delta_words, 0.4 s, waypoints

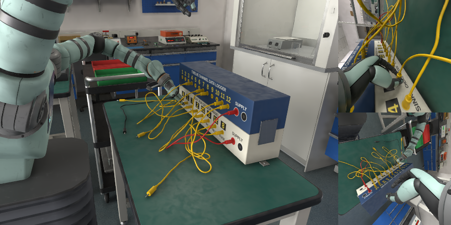R 54 7 695, 56 80 -21, -31 43 85, 9, tips 13 24 104, 13 54 105, 5 37 63. L 57 403 1062, 62 77 17, -32 6 94, 3, tips 15 -30 104, 15 -53 105, 6 -38 52. Base. Camera 458, 0 39 92, 100 1 0

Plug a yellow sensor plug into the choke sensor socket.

R left 1 tipaway 0 open 1t500500500i499501500m500500500 L left 4 near 2 ccw 2 open 3t500503500i500498500m500500500 B500500500
